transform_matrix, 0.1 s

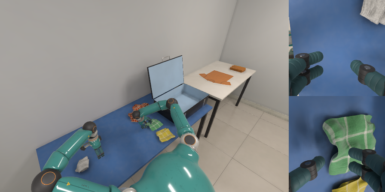R 546 -303 55, 0 -54 -84, 0 -84 54, 34, tips 0 -26 145, 12 25 146, -12 25 147. L 464 203 203, 1 -1 -100, 100 0 1, 40, tips 0 29 146, 12 -28 146, -12 -28 146. Base. Camera -150 317 1011, 64 -53 -56, -65 -76 -1
right matrix: 1.000 0.003 0.000 0.546 0.002 -0.844 -0.536 -0.303 -0.001 0.536 -0.844 0.055; gripper: 0.034; thumb: 0.000 -0.026 0.145; index: 0.012 0.025 0.146; middle: -0.012 0.025 0.147
left matrix: 0.004 1.000 0.005 0.464 1.000 -0.004 -0.009 0.203 -0.009 0.005 -1.000 0.203; gripper: 0.040; thumb: 0.000 0.029 0.146; index: 0.012 -0.028 0.146; middle: -0.012 -0.028 0.146
base: 0.000 0.000 0.000

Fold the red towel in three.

right matrix: 1.000 -0.025 -0.004 0.546 -0.024 -0.918 -0.395 -0.304 0.006 0.395 -0.919 0.081; gripper: 0.035; thumb: 0.000 -0.027 0.145
left matrix: 0.004 1.000 0.005 0.464 1.000 -0.004 -0.008 0.203 -0.008 0.005 -1.000 0.203; thumb: 0.000 0.029 0.145
